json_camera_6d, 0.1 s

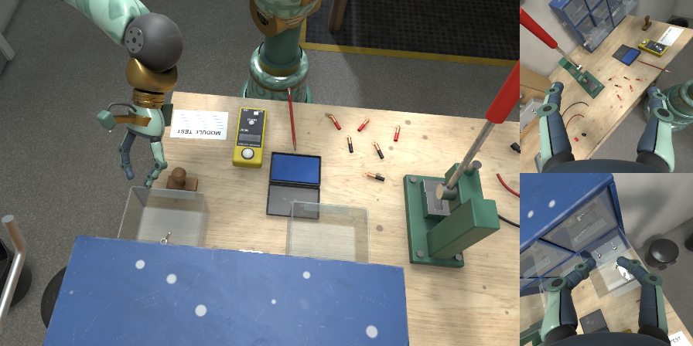R -160 5 530, -20 93 31, -84 -33 43, 21, tips 0 -16 96, 0 16 97. L 354 -345 635, -50 85 19, -58 -49 66, 83, tips 0 50 96, 0 -49 97. Camera 775, 3 -45 -89
{"right": {"position": [-0.160, 0.005, 0.530], "rotation": [-0.500, 0.178, -0.848, -0.842, -0.328, 0.427], "gripper": 0.021, "thumb": [0.000, -0.016, 0.096], "index": [0.000, 0.016, 0.097]}, "left": {"position": [0.354, -0.345, 0.635], "rotation": [-0.646, -0.219, -0.731, -0.577, -0.486, 0.656], "gripper": 0.083, "thumb": [0.000, 0.050, 0.096], "index": [0.000, -0.049, 0.097]}}

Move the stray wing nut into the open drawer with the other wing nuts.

{"done": true}
